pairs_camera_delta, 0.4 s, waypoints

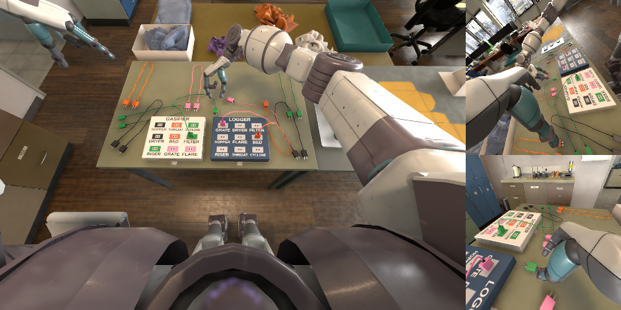R -87 -306 786, 2 81 59, -100 0 3, 19, tips 21 31 153, 23 85 155, 8 55 93. L -468 -309 494, 0 36 93, -97 24 -10, 85, tips 22 14 152, 22 -129 153, 8 -54 93. Base. Head 0 69. Camera 697, 0 -36 -93

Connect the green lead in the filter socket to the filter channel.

R: position x=+0 y=+11 z=+27 rotation rx=+0.3 ry=+0.1 rz=-0.1 thumb thumb_x=+0 thumb_y=+0 thumb_z=+0 index index_x=+0 index_y=+0 index_z=+0 middle middle_x=+0 middle_y=+0 middle_z=-1 | L: position x=+0 y=+1 z=+0 grip=-1 thumb thumb_x=+0 thumb_y=+0 thumb_z=+0 index index_x=+1 index_y=+0 index_z=+0 middle middle_x=+0 middle_y=+1 middle_z=+0 | base forward=+0 left=+0 turn_left=+0.0
